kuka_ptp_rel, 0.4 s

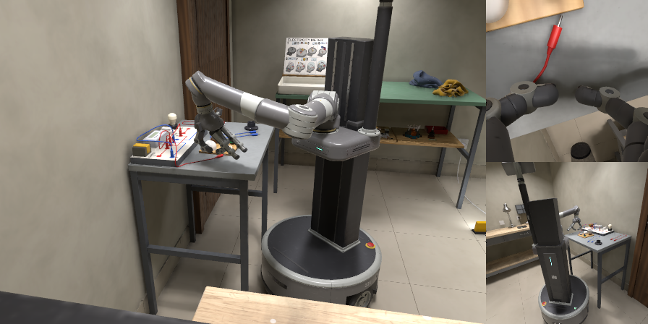R joints -36 86 -104 103 22 137 125, 525 -139 846, -17 3 -98, -37 92 9, 18, tips 0 -22 158, 30 124 157, 0 19 160, -30 125 157. Torso joints 607. Base. Camera 1254 1045 1396, -54 -74 -39, -80 59 -1

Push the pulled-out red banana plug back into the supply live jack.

PTP_REL {A1 0.87, A2 -1.76, A3 1.45, A4 2.07, A5 -1.53, A6 -5.95, A7 -7.73}
GRIP(18.0)
